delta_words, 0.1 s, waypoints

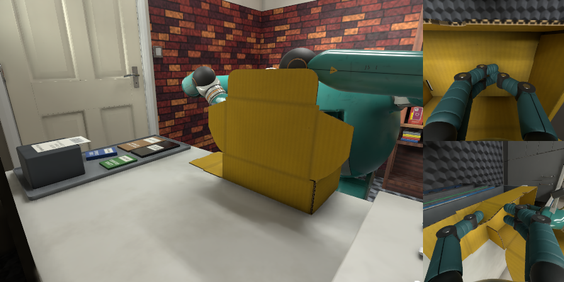R 92 188 620, 49 69 -53, 47 -73 -50, 35, tips 0 -26 145, 12 26 147, -12 25 146. L 165 235 458, 0 100 -1, 68 -1 -73, 0, tips 0 2 143, 12 0 144, -12 -1 144. Base. Camera 252, 0 30 96, 100 2 0

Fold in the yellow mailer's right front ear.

R near 40 tipaway 1 tipleft 1 close 1t500500500i500500500m500500500 L right 1 down 2 near 1 tipaway 0t500483489i500515492m500513493 B500500500
